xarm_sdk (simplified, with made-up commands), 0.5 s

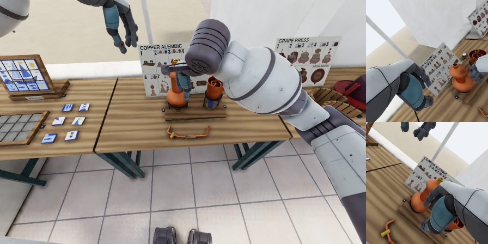R 611 37 255, 1 0 -100, 95 32 1, 40, tips 21 28 153, 34 88 155, 9 89 155. L 668 245 405, 0 0 -100, -98 18 1, 29, tips 21 -33 153, 34 -83 155, 9 -83 155. Base. Head 5 55. Camera 201 6 622, 58 5 -82, 9 -100 0
right.set_servo_cartesian([611.2, 36.5, 255.2, 179.6, 0.0, 108.5])
right.set_gripper_position(288)
right.move_thumb(21.4, 27.7, 153.2)
right.move_index(33.6, 88.2, 154.7)
right.move_middle(8.6, 88.7, 154.5)
left.set_servo_cartesian([668.1, 244.6, 404.6, 179.7, 0.0, -100.5])
left.set_gripper_position(211)
left.move_thumb(21.2, -33.1, 153.0)
left.move_index(34.0, -82.7, 154.6)
left.move_middle(9.2, -83.3, 154.5)
base.move(0.0, 0.0, 0.0)
head.move(5.0, 54.7)

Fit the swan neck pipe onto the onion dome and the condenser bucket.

right.set_servo_cartesian([571.9, 10.4, 138.3, 179.9, 0.3, 101.7])
right.set_gripper_position(292)
right.move_thumb(21.7, 27.0, 153.1)
left.set_servo_cartesian([667.9, 244.8, 404.4, 179.7, 0.1, -100.4])
left.set_gripper_position(212)
left.move_thumb(21.3, -32.9, 153.0)
left.move_index(33.9, -82.8, 154.6)
left.move_middle(9.2, -83.4, 153.9)
base.move(0.1, 0.1, 0.0)
